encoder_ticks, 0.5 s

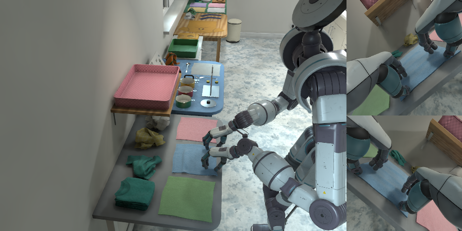R joints 4 30 -40 127 -21 -61 44, 446 -67 773, 26 -1 -96, 95 18 26, 31, tips 21 31 154, 30 83 154, 6 83 154. L joints 4 34 -39 128 -21 -60 48, 441 93 772, 27 1 -96, -95 17 -26, 31, tips 22 -31 154, 30 -83 155, 6 -83 155. Torso joints 535. Base. Camera 456 1285 1892, 13 -82 -56, -99 -15 -1
2097,2391,1597,3494,1811,1358,2553,31,21,31,154,30,83,154,6,83,154,2088,2437,1601,3505,1812,1367,2594,31,22,-31,154,30,-83,155,6,-83,155,535,0,0,2048

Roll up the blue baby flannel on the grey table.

2167,2383,1611,3516,2018,1182,2483,31,21,32,154,30,83,154,6,84,154,2169,2437,1604,3528,2031,1194,2526,31,22,-31,154,30,-84,155,6,-84,155,536,0,0,2048
